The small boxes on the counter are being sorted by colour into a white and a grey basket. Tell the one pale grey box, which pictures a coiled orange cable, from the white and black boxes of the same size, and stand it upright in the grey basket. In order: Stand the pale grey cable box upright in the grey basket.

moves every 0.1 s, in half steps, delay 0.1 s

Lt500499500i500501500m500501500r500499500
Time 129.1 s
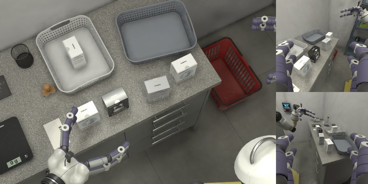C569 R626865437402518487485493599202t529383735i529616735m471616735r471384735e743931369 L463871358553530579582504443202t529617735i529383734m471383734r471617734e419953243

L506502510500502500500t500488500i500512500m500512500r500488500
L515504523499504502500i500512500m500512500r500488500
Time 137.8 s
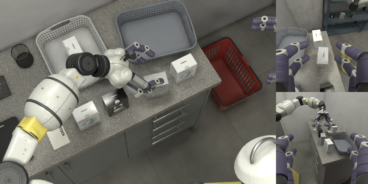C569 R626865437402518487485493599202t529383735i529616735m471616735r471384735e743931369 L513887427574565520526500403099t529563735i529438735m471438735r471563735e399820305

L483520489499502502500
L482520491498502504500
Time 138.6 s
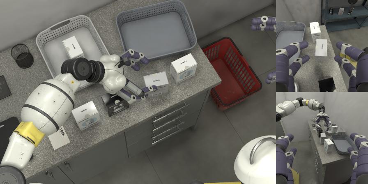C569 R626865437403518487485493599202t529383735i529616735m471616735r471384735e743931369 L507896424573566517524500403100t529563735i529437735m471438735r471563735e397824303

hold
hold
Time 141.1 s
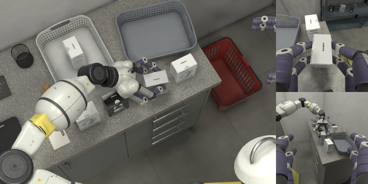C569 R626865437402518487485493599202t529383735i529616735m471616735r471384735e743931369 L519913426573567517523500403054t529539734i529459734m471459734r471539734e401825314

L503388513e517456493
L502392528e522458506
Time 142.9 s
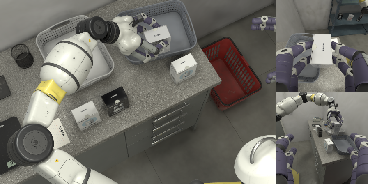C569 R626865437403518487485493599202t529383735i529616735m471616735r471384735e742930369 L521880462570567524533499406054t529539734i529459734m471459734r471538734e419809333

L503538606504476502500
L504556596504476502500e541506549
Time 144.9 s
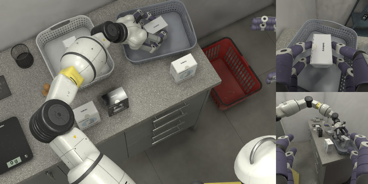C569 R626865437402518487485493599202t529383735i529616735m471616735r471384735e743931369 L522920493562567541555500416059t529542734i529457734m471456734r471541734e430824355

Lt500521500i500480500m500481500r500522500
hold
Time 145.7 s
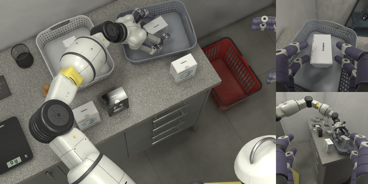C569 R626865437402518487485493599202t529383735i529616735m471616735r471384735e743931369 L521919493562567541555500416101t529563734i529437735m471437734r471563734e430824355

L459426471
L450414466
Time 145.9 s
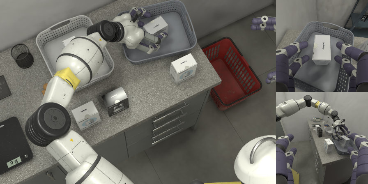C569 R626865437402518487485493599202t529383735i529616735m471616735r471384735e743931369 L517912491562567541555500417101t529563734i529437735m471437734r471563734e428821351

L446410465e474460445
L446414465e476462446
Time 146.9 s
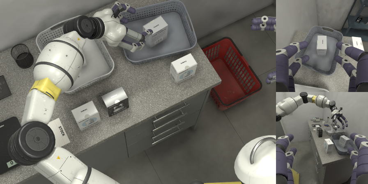C569 R626865437402518487485493599202t529383735i529616735m471616735r471384735e743931369 L501887480562567541555500416101t529563734i529437735m471437734r471563734e418810333

hold
hold
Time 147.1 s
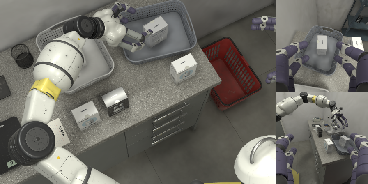C569 R626865437403518487485493599202t529383735i529616735m471616735r471384735e743931369 L501887480562567541555500416101t529563734i529437735m471437734r471563734e418810333

hold
hold
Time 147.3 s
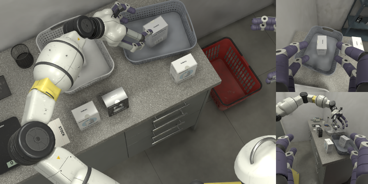C569 R626865437403518487485493599202t529383735i529616735m471616735r471384735e743931369 L501887480562567541555500416101t529563734i529437735m471437734r471563734e418810333

hold
hold
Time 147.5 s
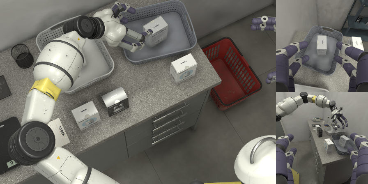C569 R626865437403518487485493599202t529383735i529616735m471616735r471384735e743931369 L501887480562567541555500416101t529563734i529437735m471437734r471563734e419810333

done
